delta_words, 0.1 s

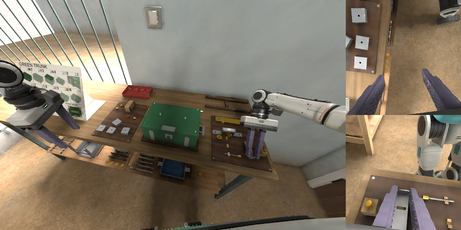R 353 491 231, -15 71 -69, -98 0 21, 24. L -407 381 258, 0 100 0, 6 0 -100, 76. Base. Head -6 46. Camera 1322, 0 72 70, 100 0 0

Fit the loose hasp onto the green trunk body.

R left 3 up 8 near 1 tipaway 1 tipright 1 close 24 B500500500
